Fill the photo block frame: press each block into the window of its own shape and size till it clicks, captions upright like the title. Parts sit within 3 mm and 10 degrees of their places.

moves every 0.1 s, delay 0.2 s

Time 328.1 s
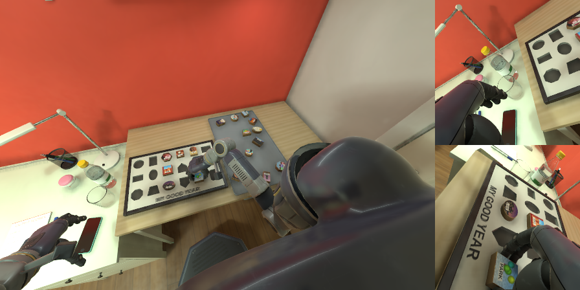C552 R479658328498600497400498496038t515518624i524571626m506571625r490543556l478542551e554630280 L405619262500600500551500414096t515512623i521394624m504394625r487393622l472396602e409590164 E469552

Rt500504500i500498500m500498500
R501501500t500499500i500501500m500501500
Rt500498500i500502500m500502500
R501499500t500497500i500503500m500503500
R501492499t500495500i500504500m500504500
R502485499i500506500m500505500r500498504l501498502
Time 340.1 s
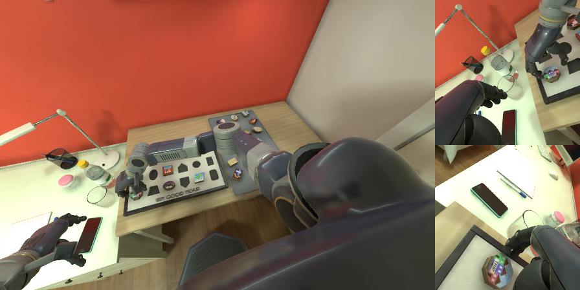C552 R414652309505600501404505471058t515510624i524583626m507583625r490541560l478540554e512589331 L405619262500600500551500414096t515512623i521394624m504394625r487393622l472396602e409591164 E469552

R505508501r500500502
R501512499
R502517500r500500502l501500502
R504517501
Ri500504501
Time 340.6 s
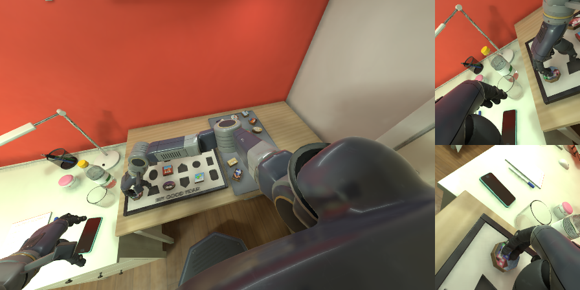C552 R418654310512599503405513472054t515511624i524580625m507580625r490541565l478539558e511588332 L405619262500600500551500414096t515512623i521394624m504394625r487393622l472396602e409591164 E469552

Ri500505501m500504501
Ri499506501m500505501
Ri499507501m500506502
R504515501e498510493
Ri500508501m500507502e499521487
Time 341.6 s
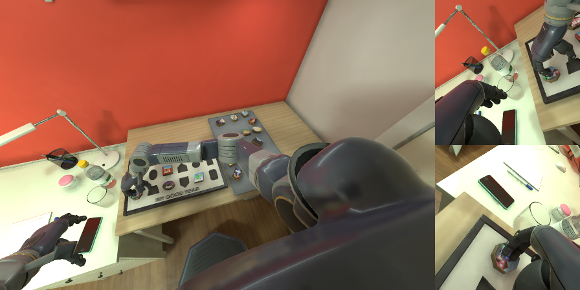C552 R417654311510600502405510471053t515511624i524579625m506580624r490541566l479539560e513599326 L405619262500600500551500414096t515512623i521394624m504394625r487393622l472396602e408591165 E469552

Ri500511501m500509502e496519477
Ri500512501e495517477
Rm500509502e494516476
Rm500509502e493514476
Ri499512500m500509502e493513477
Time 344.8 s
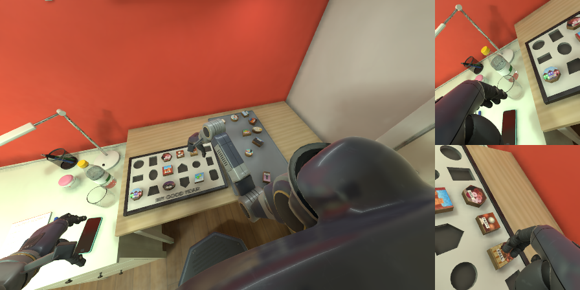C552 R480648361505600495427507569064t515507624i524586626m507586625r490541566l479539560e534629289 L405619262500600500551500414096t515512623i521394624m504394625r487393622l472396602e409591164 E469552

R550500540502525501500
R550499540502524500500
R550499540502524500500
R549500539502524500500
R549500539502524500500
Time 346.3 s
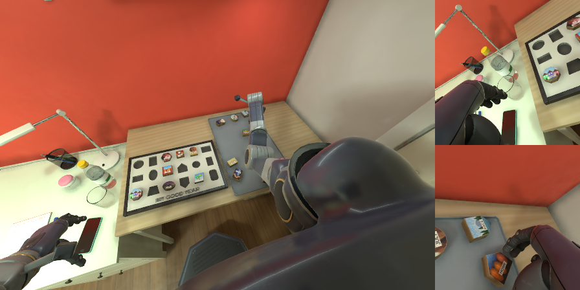C552 R556651425500600501549499587064t515507624i524586626m507586625r490541566l479539560e539609323 L405619262500600500551500414096t515512623i521394624m504394625r487393622l472396602e409591164 E469552

R501501501501501499500
hold
hold
hold
hold
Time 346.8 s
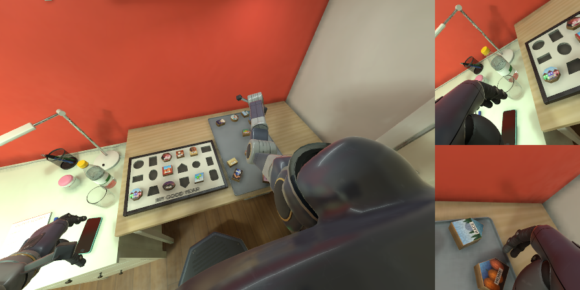C552 R560654429501600502555498583064t515507624i524586626m507586625r490541566l479539560e541605327 L405619262500600500551500414096t515512623i521394624m504394625r487393622l472396602e409591164 E469552

hold
R499499498
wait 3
R500512499t500505500i500495500m500495500
R499522498
R500516498t500505500m500495500
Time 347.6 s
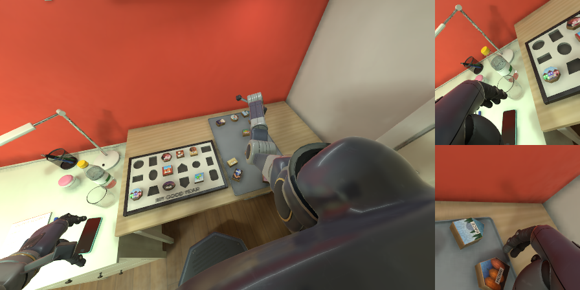C552 R560654428502600502555498583064t515507624i524586626m507586625r490541566l479539560e540606326 L405619262500600500551500414096t515512623i521394624m504394625r487393622l472396602e409590164 E469552

Rt500505500i500495500m500495500
Rt500504500i500495500m500495500
Rt500504500i500495500m500495500
Rt500504500i500495500m500495500
R500498499t500499500i500494500m500495500
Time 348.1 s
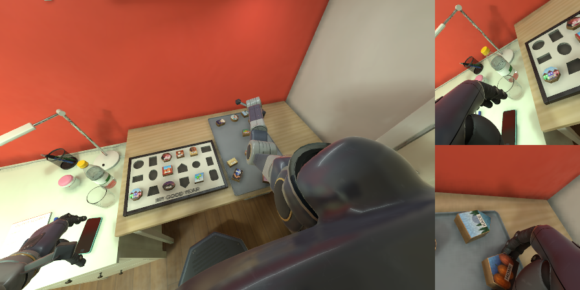C552 R560660428502600502555498583048t515515624i524578626m507578625r490541566l479539560e541606326 L405619262500600500551500414096t515512623i521394624m504394625r487393622l472396602e409590164 E469552

R500489499t500507499i500496499m499497499r500500499
R499479498t502525495i499489498m499490497r500500497l500500498
R495476495500501500500t504542487i498483495m499484494
R489479489500502501500t504544485i498480495m499481493r500500497l501500497
R479485481500504501500t504544484i498477494m499478492r500500497
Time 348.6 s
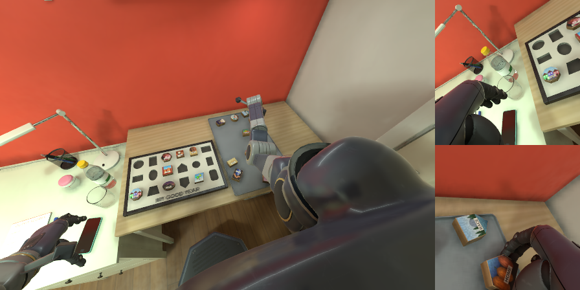C552 R560656428502600502555497583043t515516624i524574625m506574625r490541565l479539559e540606326 L405619262500600500551500414096t515512623i521394624m504394625r487393622l472396602e409590163 E469552

R469491473500506501500l501501497
R460495466499508501500r500500497
R456497462499509501500l500500498
R454499460500509501500r500501497l500500498
R453500460500510501500
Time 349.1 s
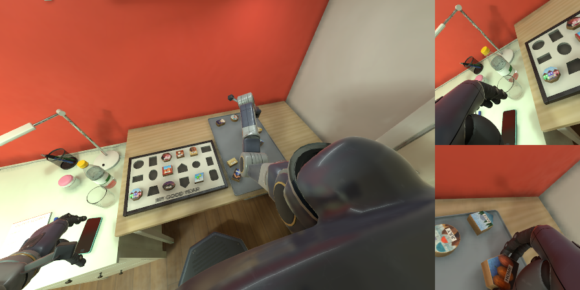C552 R546648416500600502563498578042t515518624i524574625m506574625r490541561l479540555e533614317 L405619262500600500551500414096t515512623i521394624m504394625r487393622l472396602e409590164 E469552

R453500460499510501500r500501497l500501498
R454500460499509501500
R454500460499509501500
R454500460499509502500m500479492r500501499l500501499
R454499461499509502500
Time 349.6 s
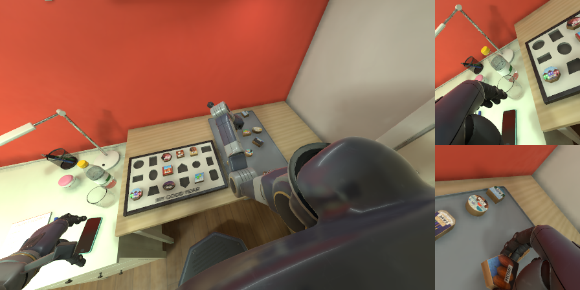C552 R520648394499600503576499566042t515518624i524574625m506574625r490542557l479541552e525621304 L405619262500600500551500414096t515512623i521394624m504394625r487393622l472396602e409591164 E469552

R454500460500510501500
R454500460500510501500
R453500460499509501500
R453500461499509501500
R454500461500509502500
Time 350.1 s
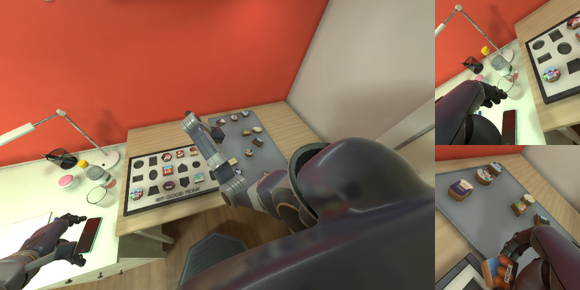C552 R494648372497600503586501551041t514518624i525574625m507574625r490542556l478542551e517622297 L405619262500600500551500414096t515512623i521394624m504394625r487393622l472396602e409591164 E469552

R454500461500509502500e470490486
R455501461500509501500e462486477
R459504464500508501500t506544483i496477493r500501499e465485476
R466507470500507501500e474487483
R478508480500505501500e485491491
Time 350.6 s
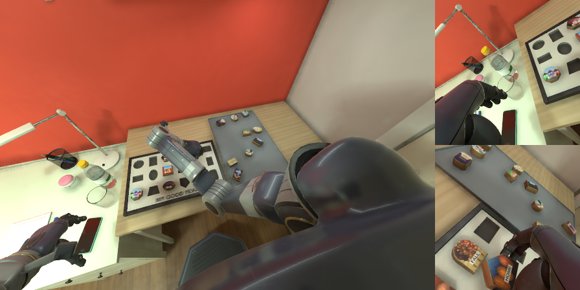C552 R468649351495600504594503535041t514518624i525574625m507574625r490542556l478542551e502618289 L405620262500600500551500414096t515512623i521394624m504394625r487393622l472396602e409591164 E469552

R488507489
R496504495499501501500
hold
hold
hold
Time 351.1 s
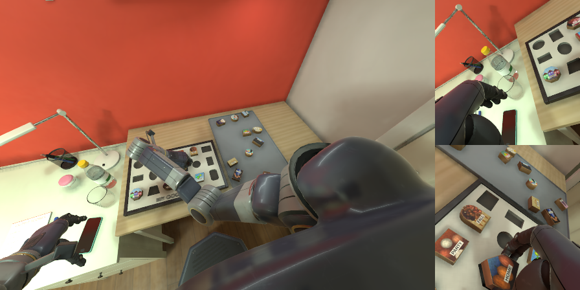C552 R457653341495600505596504528041t515518624i523574625m507574625r490543556l478542551e494613284 L405620262500600500551500414096t515512623i521394624m504394625r487393622l472396602e409591164 E469552

hold
hold
R502499501
hold
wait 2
R502506500501499501500t503537488i499481495m499482494
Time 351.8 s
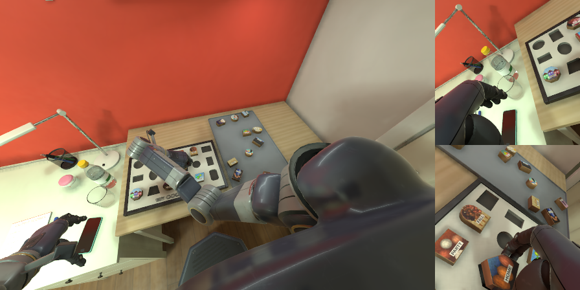C552 R457652341495600504596504528041t515518624i523574625m507574625r490543556l478542551e494613284 L405620262500600500551500414096t515512623i521394624m504394625r487393622l472396602e409591164 E469552

R503511500502499501500t502531492i499484497m499486496
R502510500t502526494i499486497m500488497
R502507500t502524494i499487497m500489497
R503503499t501521496i499488498m500490498
R504501498500500499500t501520496i499489498m500491498
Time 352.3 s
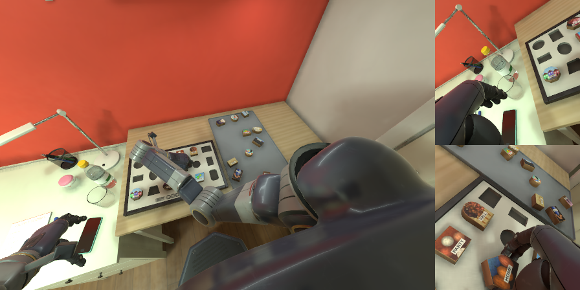C552 R457656341494600506596504529042t515517624i523574626m506574625r490543556l478542551e496615283 L405620262500600500551500414096t515512623i521394624m504394625r487393622l472396602e409591164 E469552

R503500498499500498500t501519497i499490498
R502501499498500497500t501518497i499491498m500492498
R501502500497500496500
R500502501497500495500t501518497i499492499
Rt501517497m500493498
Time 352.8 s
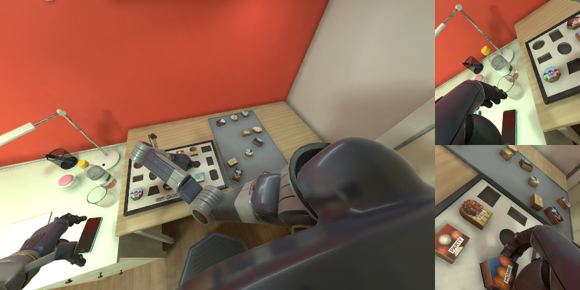C552 R458657341498600504596501528043t515516624i524574625m507574626r490543556l478542551e495614284 L405620262500600500551500414096t515512623i521394624m504394625r487393622l472396602e409591164 E469552

hold
R502500499
hold
Rt500513498i499494499m500495499
R501501500t500504500i500498500m500498500
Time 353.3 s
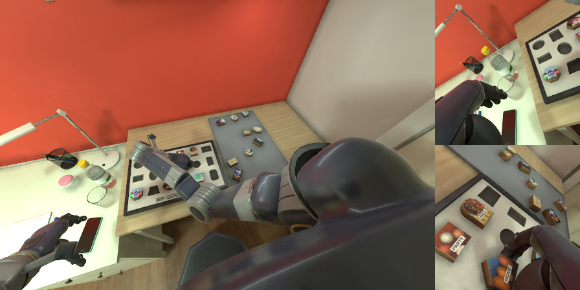C552 R458658341501600502596498528043t516516624i524574626m507574625r490543556l478542551e494612285 L405620262500600500551500414096t515512623i521394624m504394625r487393622l472396602e409591164 E469552

Rt500499500i500501500m500501500
Rt500498500i500502500m500502500
R501499500t500497500i500503500m500503500
R501492499t500496500i500504500m500504500
R500485499t500496500i500505500m500505500r500498504l501498502
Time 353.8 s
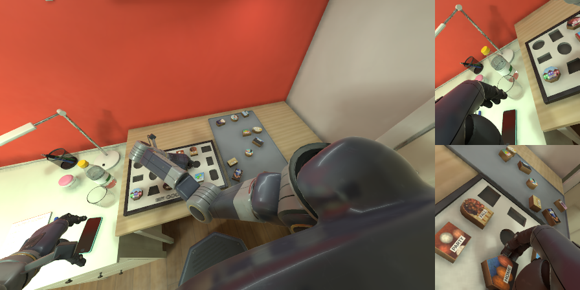C552 R458658341501600502596498528047t515514624i524576626m507576626r490543556l478542551e493612286 L405620262500600500551500414096t515512623i521394624m504394625r487393622l472396602e409591164 E469552

R494484498499500504500t500499500l501498505
R488488497497500507500r500498507l500499504
R483495497496500509500t500501500r500500504l500499503
R483500497496500510500m499500500r500500504
R490504498t500501500l500500502
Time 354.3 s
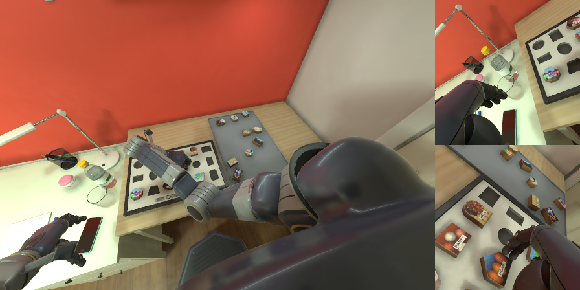C552 R454652340494600499596506528055t515511624i524581626m507581626r490541562l478540555e492611286 L405620262500600500551500414096t515512623i521394624m504394625r487393622l472396602e409591164 E469552

R498508499l500500502
R502513500500500501500r500500502
R502517500l500500502
R501518499i500501500r500499501
Rm501502501l501500501
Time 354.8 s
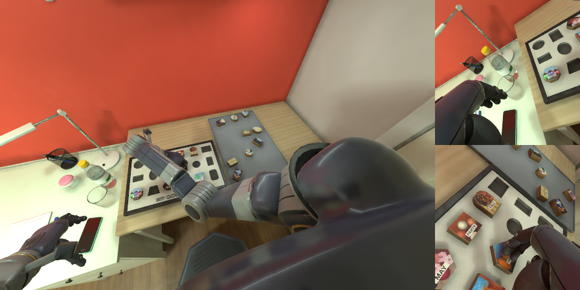C552 R449654340487599497595513528053t515512624i523580625m506580625r490541565l478539558e490610286 L405620262500600500551500414096t515512623i521394624m504394625r487393622l472396602e409591164 E469552

Ri500503501m501503501
hold
R501513499i501504501m501504502
R501502499i501504501m501505502
R502491500i501505501m501505502
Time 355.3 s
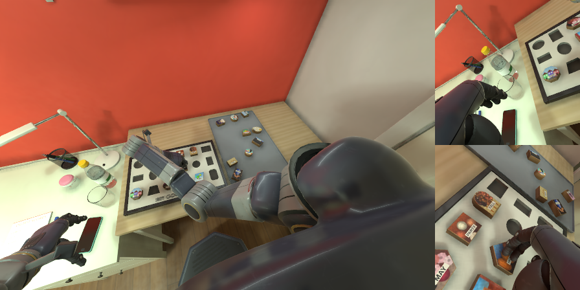C552 R449654341489599499595511528052t515512624i523579625m506580624r490540566l479539559e490609287 L405620262500600500551500414096t515512623i521394624m504394625r487393622l472396602e409591165 E469552

R508487502
R517488503500501501500i500499500m500500499
R530492506500502499500i499498500m500498499e507508492
R543494511500502498500e508510487
R553497514501503497500e513513489
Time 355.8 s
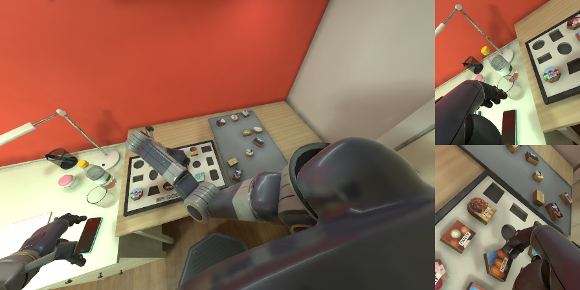C552 R453650340487599497595513528057t515512624i524584626m507584626r490540566l479539559e492611285 L405619262500600500551500414096t515512623i521394624m504394625r487393622l472396602e409590164 E469552

R559499516501504497500i500499500e517514493
R562499517501504497500e514511492
R562499517501503497500e506506490
R562500516501503496500e500501491
R562500516501504496500e497498495
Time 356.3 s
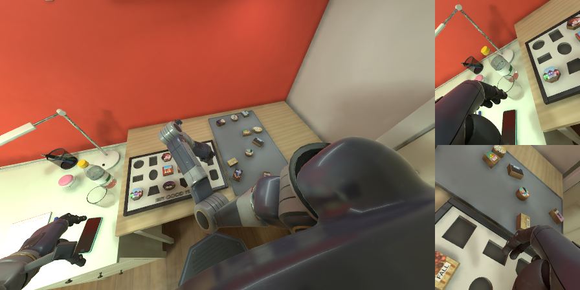C552 R485648350491600498597509521055t515512624i524582626m507582625r490540566l479539559e499618280 L405619262500600500551500414096t515512623i521394624m504394625r487393622l472396602e409591164 E469552

R562500517501504496500e502501503
R562501517501503496500e509505510
R562502517501503496500
R561503517501504497500
R555506515501504497500
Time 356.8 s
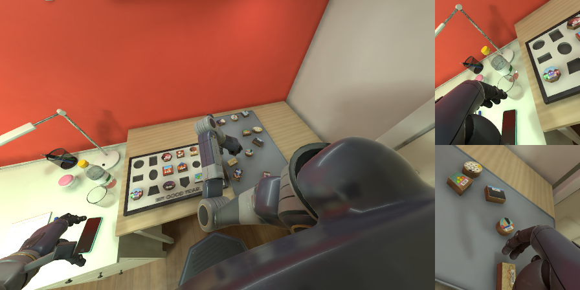C552 R519649359498600500599502515055t515512624i524582626m507582625r490540566l479539559e501619279 L405619262500600500551500414096t515512623i521394624m504394625r487393622l472396602e409591164 E469552

R545509512501502497500
R530511508501501498500
R518510505
R508506502
hold
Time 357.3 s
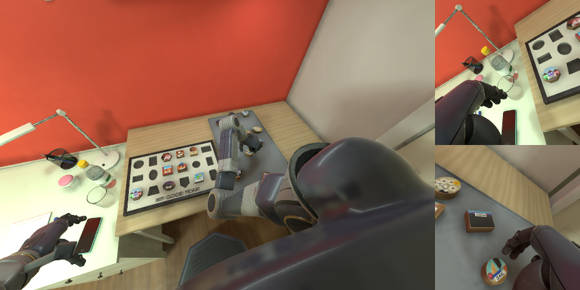C552 R543653366502600500599498510055t515512624i524582626m507582625r490540566l479539559e507621286 L405619262500600500551500414096t515512623i521394624m504394625r487393622l472396602e409591164 E469552

hold
R500499500500501500500
hold
R501500499500500500500
hold
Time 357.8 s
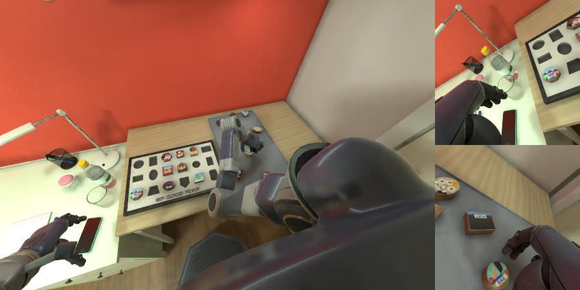C552 R544654366502600500600497510055t515512624i524582626m507582625r490540566l479539559e508622287 L405619262500600500551500414096t515512623i521394624m504394625r487393622l472396602e409591164 E469552

R501502499t500504500i500496500m500496500
R501511500500499500500t500505500i500495500m500495500
R501520500500498500500i500495500m500495500
R501515499t499504500i500494500m500495500
R501505499t499504500i500494500m500495500
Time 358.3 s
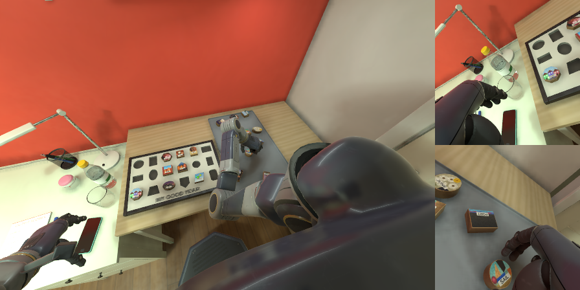C552 R545657366503600500599497511047t516516624i524578626m507578625r490540566l479539559e508622286 L405619262500600500551500414096t515512623i521394624m504394625r487393622l472396602e409591164 E469552

Rt500504500i500494500m500495500
Rt500504500i500494500m500495500
Rt500499500i500499500m500495500
R501498499t500502500i500498500m500499500
R501489499t502518496i499491497m499493497r500500499l500500499
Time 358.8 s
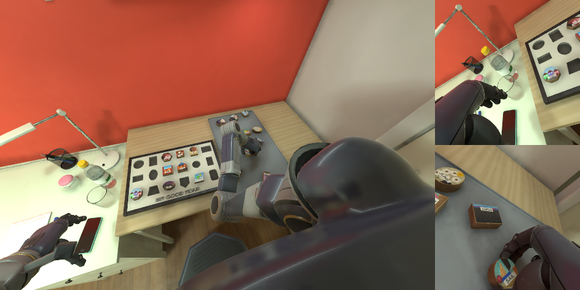C552 R545660366503600500599497511038t515519625i524571626m507572626r490540566l479539559e510623285 L405619262500600500551500414096t515512623i521394624m504394625r487393622l472396602e409591164 E469552

R500480499t503535489i498483495m499486494r500500497l500500497
R495478498500498500500t504539486i498481494m499483493
R488480496500496500500t504539486i497479494m499483494r500500497l501500497
R476485493501493501500m499482493r500500497l501501498e494499490
R465491491501490501500t505539485i497478493l501501498
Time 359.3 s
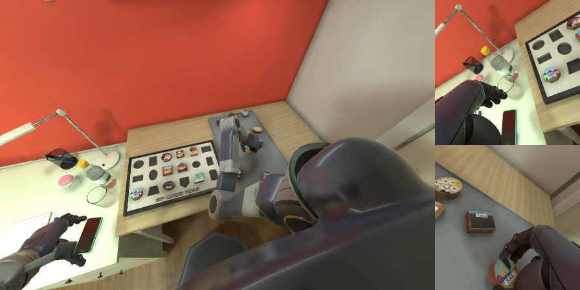C552 R543652366503600501599497514034t515521624i524570625m506570625r491540563l479539557e508622286 L405619262500600500551500414096t515512623i521394624m504394625r487393622l472396602e409591164 E469552

R456495488500488501500t505540485m500481493r500500497l500500498
R450498486501486502500t505541484l500500498
R448500485501485502500t505542482i497476492m500480492r499500497l500500498
R448500486500485502500r499501498l500501498
R448500486500485503500
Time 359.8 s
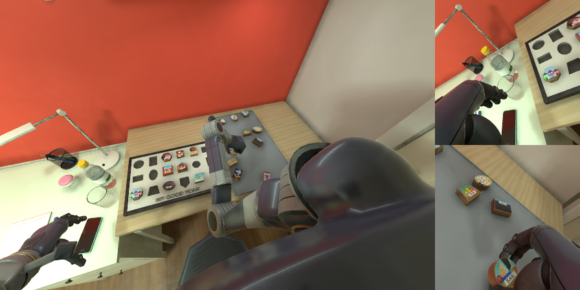C552 R519648360500600503594499535033t514521624i524570626m506570625r491540559l479540553e508623277 L405619262500600500551500414096t515512623i521394624m504394625r487393622l472396602e409591164 E469552

R448500486500485503500e495497488
R448500486500485502500r500501499l500501499e492496489
R449501486500485502500
R455505488500487502500
R463507490500489502500r500502499
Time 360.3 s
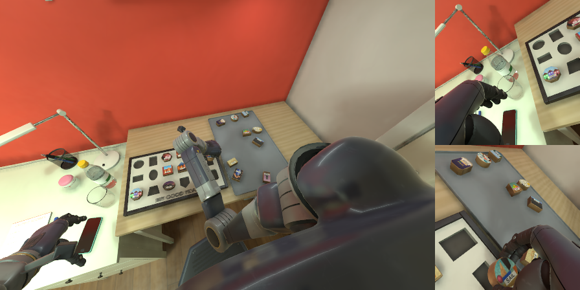C552 R490649352496600503580501561033t514522624i525570626m506570625r490541557l478541551e507623269 L405620262500600500551500414096t515512623i521394624m504394625r487393622l472396602e409591164 E469552

R475508493500492502500
R486508496500496501500
R494505498500498501500
hold
hold
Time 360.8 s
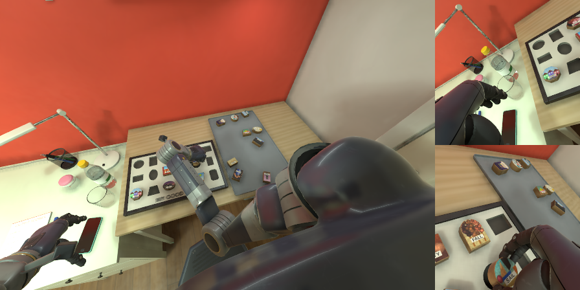C552 R474653348494600502569503572033t514522624i525569626m506570625r490543556l478542551e505622267 L405620262500600500551500414096t515512623i521394624m504394625r487393622l472396602e409591164 E469552

hold
R502505500500500501500t505536487i496480493m499483493
R502510500t504530491i497483495m500486495
R502509500501500501500t504526493i497485496m500488496
R502506500t503523494i498486497m500490497
R503503500500500500500t503521495i498488497m500491497
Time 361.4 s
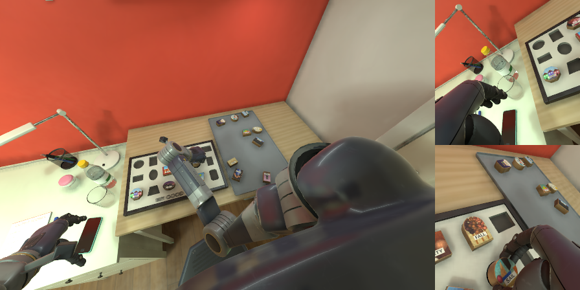C552 R474655348492600502569504572034t515521624i524570626m506570625r490543556l478542551e506623267 L405620262500600500551500414096t515512623i521394624m504394625r487393622l472396602e409591164 E469552

R504502500t502520495m500492497
R504501500500500498500t502519496i498489497m500492498
R503501500500500496500t501518496m500493498
R501501499500500495500t501517496
R499501499500500495500i499490497m500494498
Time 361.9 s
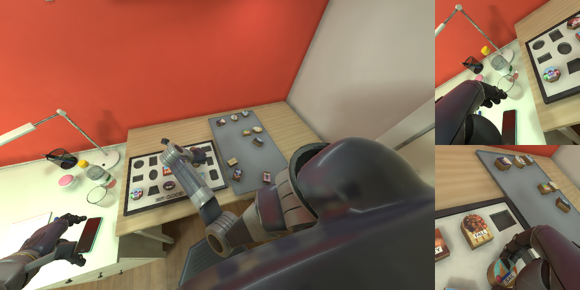C552 R475657348493600503569503572035t516520624i524570626m507570625r490543556l478542551e508624267 L405620262500600500551500414096t515512623i521394624m504394625r487393622l472396602e409591164 E469552

R500501499500500497500i499490498
Rt500516497
hold
hold
Rt500508499i499495499m500497499
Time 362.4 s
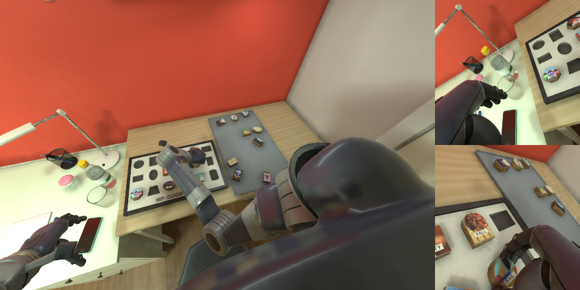C552 R475658348500600503569498572035t516520624i524570626m507570625r490543556l478542551e506623268 L405620262500600500551500414096t515512623i521394624m504394625r487393622l472396602e409591164 E469552

R501501500t500501500i500501500m500500501
Rt500499500i500502500m500502500
R501499499t500497500i500503500m500503500
R501492499t500496500i500503500m500504500
R500485499t500496500i500506500m500504500r500499502l500499501
R497485496497500502500t500499500i500504500r500497503l501497503
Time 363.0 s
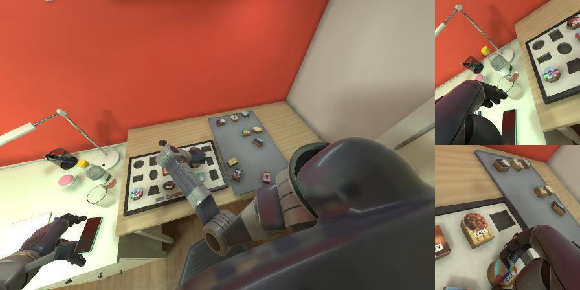C552 R475658348500600502569498572039t516518624i524573626m507573626r490543556l478542551e506623268 L405620262500600500551500414096t515512623i521394624m504394625r487393622l472396602e409591164 E469552

R493489492494500505500r500498506l500498505
R491494489492500506500r500499504
R491500489492500506500l500500502
R494505493495500504500r500500502l501500502e494496497
R499508497498500502500
